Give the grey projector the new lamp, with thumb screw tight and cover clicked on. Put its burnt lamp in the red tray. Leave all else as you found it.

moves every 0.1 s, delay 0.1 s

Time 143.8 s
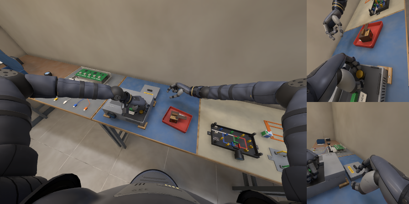C550 R528624372429570499463464586016t515525625i515569626m507543574r490540566l479539560e604552300 L480638346500600500409500458029t514476624i524431625m506431625r490460566l479460559e396549307 E504550

L500500500500475500500
L499500500500468500500
L500499501500461500500e502527499
L500499501501455500500
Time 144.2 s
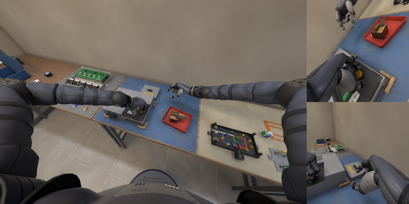C550 R528624372429570499463464586016t515525625i515569626m507543574r490540566l479539560e604552300 L480638345500600499432499427029t514476624i524431625m506431625r490460566l479461560e393558305 E504550

L501500501501449500500e524521514
L501500501500446500500
L501500501500446501500
L501501499500446501500e545521518
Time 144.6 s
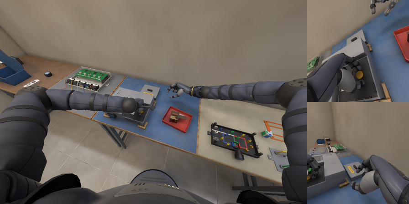C550 R528624372429570499463464586016t515525625i515569626m507543574r490540566l479539560e604552300 L480638346501600500500500400029t514476624i524431625m506431625r490460566l479461560e402568310 E504550

L501501499500446501500
L501500499500462501500
L501500498499484501500
hold
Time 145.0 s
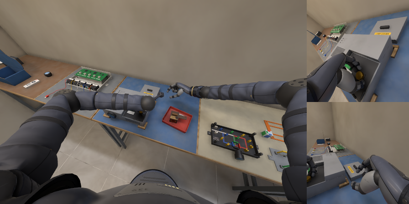C550 R528624372429570499463464586016t515525625i515569626m507543574r490540566l479539560e604552300 L480638346501600501563500423029t514476624i524431625m506431625r490460566l479461560e418577315 E504550

hold
hold
hold
hold
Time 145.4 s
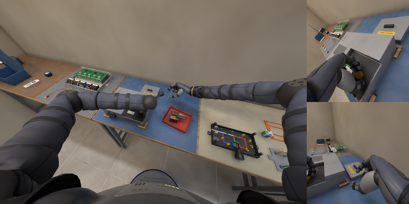C550 R528624372429570499463464586016t515525625i515569626m507543574r490540566l479539560e604552300 L480638345500600500569500427029t514476624i524431625m506431625r490460566l479461560e419577315 E504550

L500501501
L500501501
hold
hold
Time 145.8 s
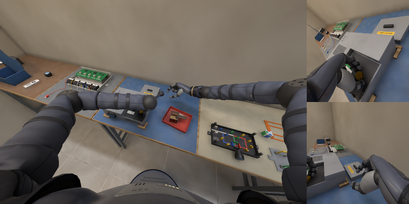C550 R528624372429570499463464586016t515525625i515569626m507543574r490540566l479539560e604552300 L480638346500600500568500427029t514476624i524431625m506431625r490460566l479461560e419577315 E504550

Lt501499500m500501500
Lt501496500i500503500m500505500
hold
Lm500505500
Lt500502500i500503500m500505500
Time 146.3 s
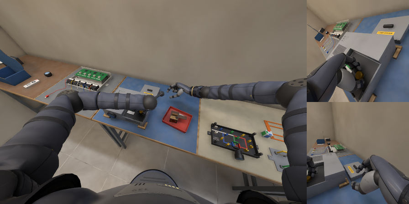C550 R528624372429570499463464586016t515525625i515569626m507543574r490540566l479539560e604552300 L480638346500600500568500427023t515473624i524434625m506435625r490460566l479461560e419577315 E504550

hold
Li500503501m501500500
Li500503501m500499500
Lt500499500i500499500m500502499
Lt501489498i499503498m499507498r500500498l500500498
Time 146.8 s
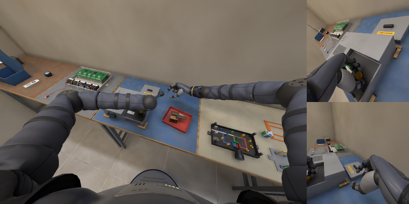C550 R528624372429570499463464586016t515525625i515569626m507543574r490540566l479539560e604552300 L480638346500600500568500427023t515475624i524437626m507437626r490460566l479461560e419577315 E504550

Lt502480495i499507497m499511496r500500497l501500497
Lt502478494i499509497m499512495
Lt501483495i499506498m500510496r500500497l501499497
L500500500500516500500t501486496i499505499r500500497
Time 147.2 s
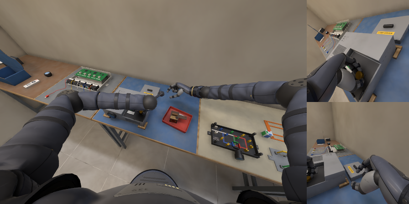C550 R528624372429570499463464586016t515525625i515569626m507543574r490540566l479539560e604552300 L480638346500600500568500427017t515471624i523439624m506439625r490460563l479461557e419577315 E504550

L500500500500538500500l500500498e470482494
L500500500500551499500r500500497l500500498
L500500500500554499500t500485496l500500498e459477485
L500500500500554500500t500483495i499507498m500510496r500499497l500499498
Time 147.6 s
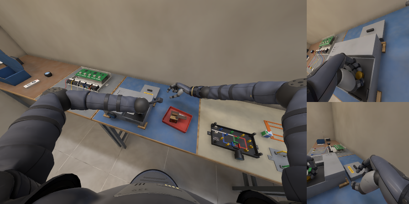C550 R528624372429570499463464586016t515525625i515569626m507543574r490540566l479539560e604552300 L480638346500600500537500407017t516471624i523439625m506439625r490460561l479460555e409572313 E504550

L500501500500554500500t500480493i499508497m499511495l500499498
L499501500500550500500t500479493m499512495r499499498e475478486
L499501499499545499500i499508497l500499499
L499501500499540499500r499499499l500499499e498471501
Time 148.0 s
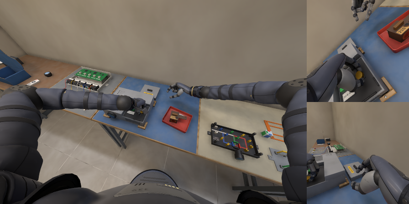C550 R528624372429570499463464586016t515525625i515569626m507543574r490540566l479539560e604552300 L481638346499600500449500414016t516471624i524439625m506440625r490459557l479459552e395562306 E504550

L500500500500531499500t499480493
L500500500500523500500
L499500500499520500500r500499499
L499500501500519500500t498487496i499505498m500509496
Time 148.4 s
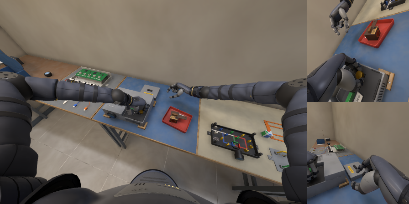C550 R528624372429570499463464586016t515525625i515569626m507543574r490540566l479539560e604552300 L480638345500600500417500445016t516471624i524439625m506440625r490458557l478458551e395550307 E504550

L499500501501519500500t499486496i499506498m500510496r500499499e500506500
L499500501500522501500t499483495i499507498m500511495
L499500501499528501500t499481494i498508498m500512495e494542495
L499500501500532500500t499480493i498509497m500512494e497544495
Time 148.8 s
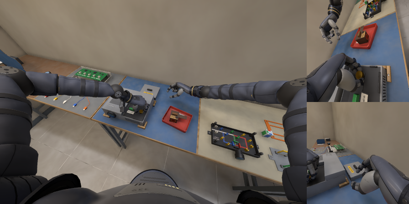C550 R528623372429570499463464586016t515525625i515569626m507543574r490540566l479539560e604551300 L480637346500600500403500476017t516471624i524439625m506439625r490457556l478458551e396549309 E504550

L499500501500535499500e508536501
L499501501500543500500t498480493
L499501501500551501500
L499500501500554501500
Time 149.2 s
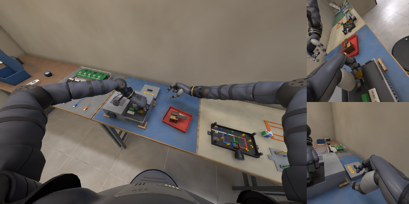C550 R528624372429570499463464586016t515525625i515569626m507543574r490540566l479539560e604552300 L481638346500600501405500530016t517470624i523438625m506439625r490457556l478458551e400566310 E504550

L499500501499555501500e549503522
L499500501499555501500
L499500501500555501500e550494517
L499500501500555501500
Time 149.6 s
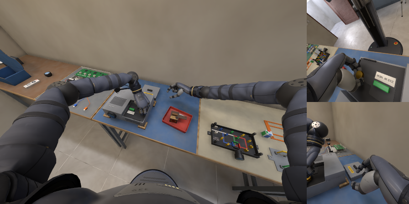C550 R528624372429570499463464586016t515525625i515569626m507543574r490540566l479539560e604552300 L481638346501600500457500590016t516470624i523438625m506439625r490457556l478458551e420568318 E504550

L499500501500555501500e540491509
L499500501500554501500
L499500501501548502500t496481494
L499500501501528502500
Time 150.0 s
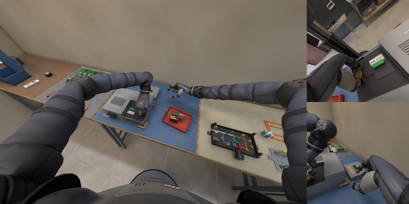C550 R528624372429570499463464586016t515525625i515569626m507543574r490540566l479539560e604552300 L480638346501600500527500596016t518470624i523438625m506439625r490457556l478458551e436565322 E504550

L499500502500509501500t493481493
hold
Lt491481493i499511496m500511495
L500500501500500500500
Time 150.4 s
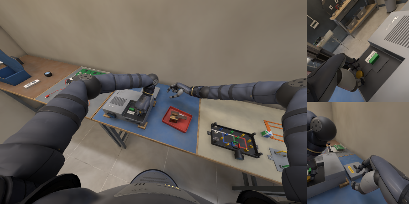C550 R528624372429570499463464586016t515525625i515569626m507543574r490540566l479539560e604552300 L481638345501600499558500582016t520470624i523437625m506440625r490457556l478458551e439564323 E504550

hold
hold
Lt491482493
Lt493486496i499508498m499508497
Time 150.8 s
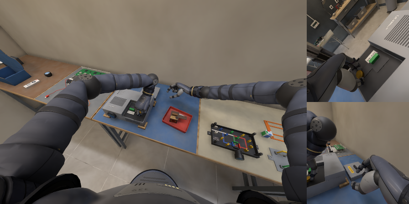C550 R528624372429570499463464586016t515525625i515569626m507543574r490540566l479539560e604552300 L481638345502600499557500582016t518470624i524437625m507440625r490457556l478458551e439564322 E504550

Lt498495499i500503499m500503499
L499500501t501501500i500499500m500499500
Lt501502500i500498500m501498500
Lt501503500i500497500m500497500
Lt500504500i500496500m500496500
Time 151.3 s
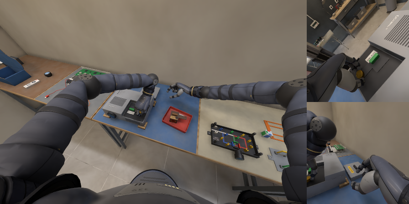C550 R528624372429570499463464586016t515525625i515569626m507543574r490540566l479539560e604552300 L481638345501600499558500582021t518472624i524435625m507438625r490457556l478458551e438564322 E504550

Lt500503500
Lt500501500i500499500m500497500
Li500501500r500500501
Lt499500500i499500500m500496500r500501502l500501501
Lt498501500i500499500r500502506l501502505
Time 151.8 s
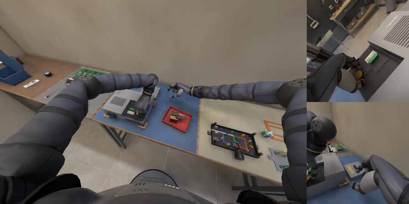C550 R528624372429570499463464586016t515525625i515569626m507543574r490540566l479539560e604552300 L481638345501600499558500582027t518475624i524432625m507433625r490457556l478458551e438564322 E504550

Lr500501504l500501504
Lt498501500l500500504
Lr500502503l500501504
Lr500502504
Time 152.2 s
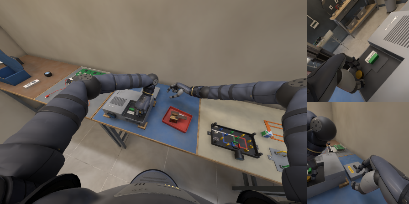C550 R528624372429570499463464586016t515525625i515569626m507543574r490540566l479539560e604552300 L481638345501600499558500582030t516475624i524431625m507431625r490459561l478460555e438564322 E504550

L500500499l501501503
L500500499501501501500r500500502
hold
Lr500499501
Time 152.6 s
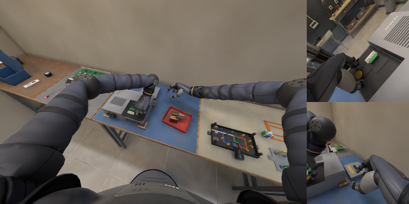C550 R528624372429570499463464586016t515525625i515569626m507543574r490540566l479539560e604552300 L480638345500600500558500581030t515476624i524431625m507430625r490461565l479461559e438564322 E504550

hold
hold
L499499500500478500500
L498499501500457500500e482506497
L498500502500450500500
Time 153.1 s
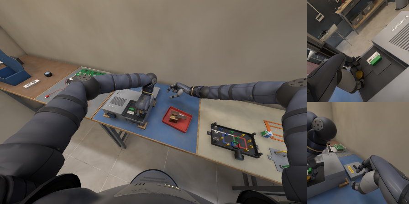C550 R528624372429570499463464586016t515525625i515569626m507543574r490540566l479539560e604552300 L480638345500600500539500592030t515476624i524431625m507430625r490460566l479461560e437565322 E504550

L499500501500449499500
L499500500500449499500e461504491
L499500499500450500500
L500500499500450500500
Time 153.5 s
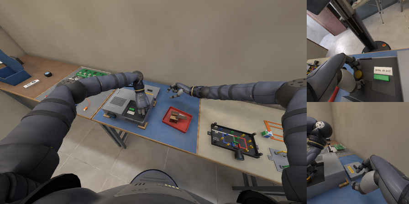C550 R528624372429570499463464586016t515525625i515569626m507543574r490540566l479539560e604552300 L480638346499600500464500593030t515476624i524431625m507430625r490460566l479461560e424568319 E504550

L500500499500449499500e454498482
L500500500501449499500
L499499500501450499500
L500499499500455499500e467489481
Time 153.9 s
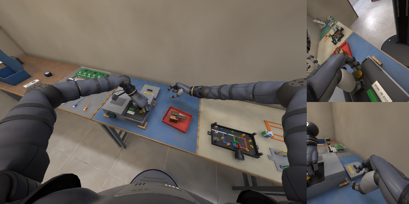C550 R528624372429570499463464586016t515525625i515569626m507543574r490540566l479539560e604552300 L480638346499600500413499550030t515476624i524431625m507430625r490460566l479461560e405567312 E504550

L501500499500459499500
L501500500501463500500e487477494
L500500499500468500500
L500500499500472500500e494485497
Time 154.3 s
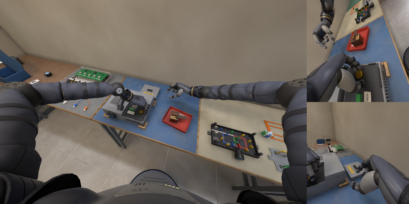C550 R528624372429570499463464586016t515525625i515569626m507543574r490540566l479539560e604552300 L480638346499600500401499488030t515476624i524431625m507430625r490460566l479461560e395560306 E504550

L500500498500474500500e494501495
L500500498500472500500e490518490
L500500500500468499500e490535486
L500500502500466499500e495542486
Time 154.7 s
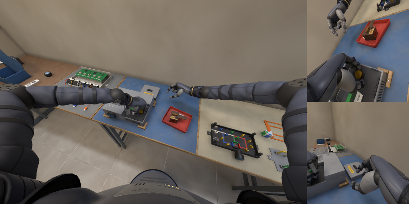C550 R528624372429570499463464586016t515525625i515569626m507543574r490540566l479539560e604552300 L480638345499600500417499444030t515476624i524431625m507430625r490460566l479461560e391560304 E504550

L499499502501474500500e500532491
L500499501501488500500
hold
hold
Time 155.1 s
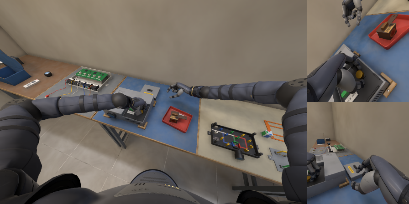C550 R528624372429570499463464586016t515525625i515569626m507543574r490540566l479539560e604552300 L480638346500600500438500422030t515476624i524431625m507430625r490460566l479461560e390573300 E504550

Lm500501500
L500500500t500492501i500504501m500505500
Lt500491501
Lt500496500i500505500m500505500
Lt500498500i500504500
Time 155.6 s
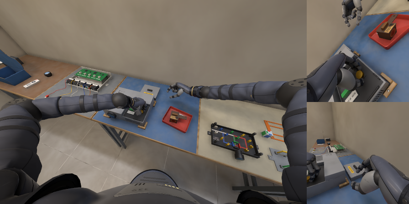C550 R528624372429570499463464586016t515525625i515569626m507543574r490540566l479539560e604552300 L480638346500600500438500422021t515471625i524434626m507435625r490460566l479461560e390573300 E504550

Lt501492498i499504499m500502499l500500499
Lt502483495i499507498m499506497r500500497l500500498
Lt503475491i498511496m499509496l501500497
Lr500500497
L500500500500510500500t503476491i498512496m500509496r500500497l501499497
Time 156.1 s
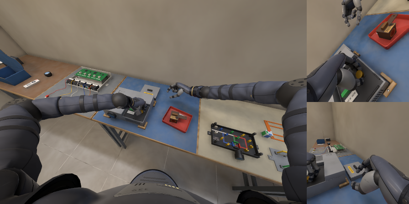C550 R528624372429570499463464586016t515525625i515569626m507543574r490540566l479539560e604552300 L480638346500600500438500422017t515469624i524437625m506438624r490460563l479461557e390572300 E504550

L501500500500525501500
L501500500500532500500t502477492i498513496r500500497l500500498e501477507
L501500500499533500500t499477491m500508497r500499497l500500498
L501500499500532500500
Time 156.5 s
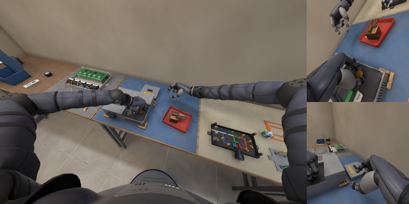C550 R528624372429570499463464586016t515525625i515569626m507543574r490540566l479539560e604552300 L480639346500600500414500449016t520468624i523436626m506440624r490460560l479460554e390567301 E504550

L501500499500532500500t494477491m500505498r500499497l500499498
L501500499500534500500e509512505
L501499498500537500500t491478492i498515495r500499498l500499498
L501499498500540500500
